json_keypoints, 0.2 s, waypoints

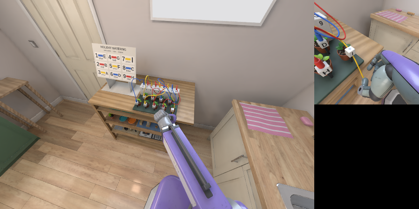R 513 335 960, 31 37 -88, 52 -84 -16, 8, tips 17 28 104, 18 67 105, 7 36 86, -8 32 78, -18 32 70. Base. Head 25 48. Camera 27 206 1678, 61 29 -74, 43 -90 0
{"arm": {"points": [475.6, 291.5, 1065.4, 505.6, 347.1, 962.5, 520.3, 323.5, 957.8], "thumb": [17.3, 28.4, 103.9], "index": [17.7, 67.2, 105.2], "middle": [6.6, 35.9, 86.5], "ring": [-8.3, 31.7, 77.9], "little": [-18.4, 32.5, 70.3]}, "base": [0.0, 0.0, 0.000], "head": [0.443, 0.837]}

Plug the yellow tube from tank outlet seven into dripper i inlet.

{"arm": {"points": [457.9, 264.0, 1010.6, 465.9, 306.2, 897.7, 477.7, 281.2, 892.6], "thumb": [17.0, 28.7, 104.0], "index": [18.0, 65.9, 104.6], "middle": [6.6, 36.0, 86.5], "ring": [-9.1, 31.3, 76.6], "little": [-17.9, 32.9, 70.3]}, "base": [0.0, -0.4, 0.000]}
